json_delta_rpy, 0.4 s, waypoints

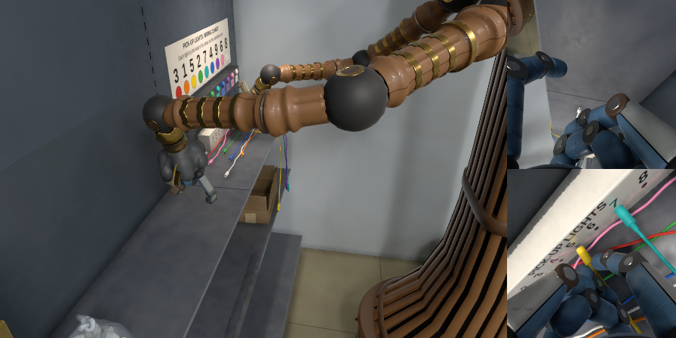R 880 -239 1029, 60 1 -80, -80 -3 -60, 0, tips 0 28 137, 10 3 178, 0 -23 92, -11 3 178. L 796 375 1103, 0 -39 -92, 53 78 -34, 0, tips 0 -29 136, 54 0 179, 0 22 87, -55 0 179. Base. Camera 399 1190 1641, 24 -84 -48, -97 -24 -5

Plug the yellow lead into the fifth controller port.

{"right": {"position": {"x": 6.7, "y": 0.8, "z": -0.5}, "rotation": {"roll": 0.0, "pitch": -0.1, "yaw": 0.0}, "thumb": {"thumb_x": 0.0, "thumb_y": 6.6, "thumb_z": -13.2}, "index": {"index_x": -13.9, "index_y": -2.1, "index_z": -8.3}, "middle": {"middle_x": 0.0, "middle_y": 1.0, "middle_z": 9.8}, "ring": {"ring_x": 14.5, "ring_y": -2.9, "ring_z": -8.6}}, "left": {"position": {"x": 0.1, "y": 0.0, "z": 0.0}, "thumb": {"thumb_x": 0.0, "thumb_y": -4.1, "thumb_z": -8.8}, "index": {"index_x": 0.4, "index_y": 0.0, "index_z": 0.1}, "middle": {"middle_x": 0.0, "middle_y": -0.1, "middle_z": 4.2}, "ring": {"ring_x": 0.2, "ring_y": 0.0, "ring_z": -0.1}}}
